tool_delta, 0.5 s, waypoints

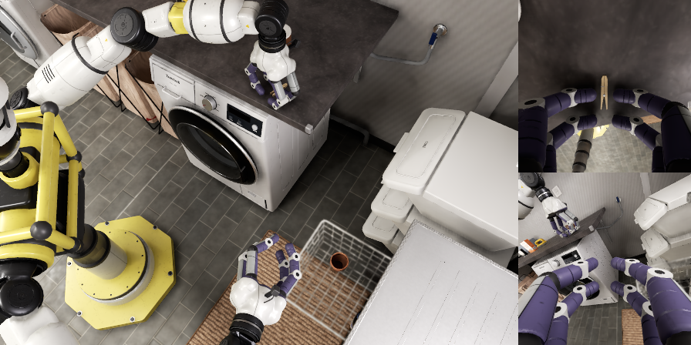R -46 1190 383, 30 29 91, 80 45 -41, 26, tips 29 -26 235, 29 26 235, -29 26 235, -29 -26 234. L -46 1159 943, -4 100 -2, 61 1 -79, 30, tips 29 28 211, 29 -28 211, -29 -28 211, -29 28 211. Camera 1644, -7 88 48, 100 8 0

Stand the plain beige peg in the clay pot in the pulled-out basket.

R500500500500500500501t500500500i500500500m500500500r500500500 L500500502500500500501t500501499i500500500m500500500r500500500
